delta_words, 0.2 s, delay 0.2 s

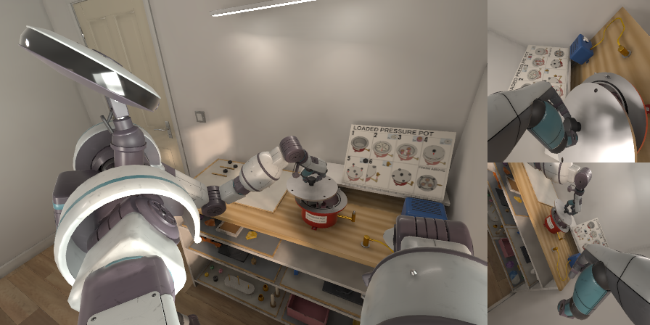R 338 503 357, 46 89 -6, 11 1 99, 34, tips 21 21 153, 21 96 155, 9 54 93. L 262 621 958, -3 88 47, -100 -1 -4, 16, tips 22 -32 153, 23 -82 155, 8 -55 79. Base. Camera 1640, -5 46 88, 100 10 0

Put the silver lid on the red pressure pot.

R near 1 tipaway 0t500500500i500500500m500500499 L right 34 up 1 near 35 cw 2 tipright 1 close 15t504460485i508540483m500500500 B500500500
